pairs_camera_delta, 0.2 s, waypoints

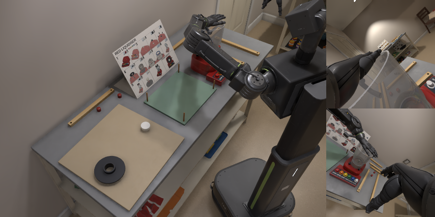R 553 -502 1474, 1 67 74, -69 -53 49, 81, tips 13 -10 103, 18 88 105, 3 90 105, -11 90 102, -24 88 86. L 302 -457 1669, 34 35 87, -62 78 -7, 28, tips 50 -84 65, 22 -121 81, 3 -129 86, -15 -121 82, -33 -103 72. Base. Camera 2051, -1 -67 -74

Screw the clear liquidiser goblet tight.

R: position x=+0 y=+0 z=+1 thumb thumb_x=+0 thumb_y=+0 thumb_z=+0 index index_x=+0 index_y=+1 index_z=+0 middle middle_x=+0 middle_y=+0 middle_z=+0 ring ring_x=+0 ring_y=+0 ring_z=+0 little little_x=+0 little_y=+0 little_z=+0 | L: position x=-2 y=-3 z=+3 rotation rx=-0.3 ry=-8.4 rz=-9.3 grip=-2 thumb thumb_x=-3 thumb_y=-3 thumb_z=-2 index index_x=+0 index_y=+0 index_z=+0 middle middle_x=+0 middle_y=+0 middle_z=+0 ring ring_x=+0 ring_y=+0 ring_z=+0 little little_x=+0 little_y=+0 little_z=+0 | base forward=+0 left=+0 turn_left=+0.0
